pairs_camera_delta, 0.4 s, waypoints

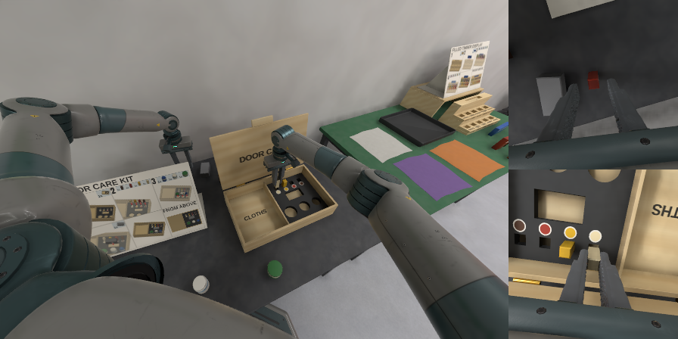R 107 55 846, 1 67 74, -92 30 -25, 17. L -342 -15 901, 0 67 74, -98 16 -14, 44. Base. Head 22 48. Camera 751, 0 -67 -75

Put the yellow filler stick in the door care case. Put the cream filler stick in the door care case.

R: position x=+1 y=+2 z=+2 rotation rx=+0.2 ry=-0.3 rz=+0.0 grip=-5 | L: position x=+0 y=+6 z=+8 grip=-5 | base forward=+0 left=+0 turn_left=+0.0 | head pan=-0.1 tilt=+0.0
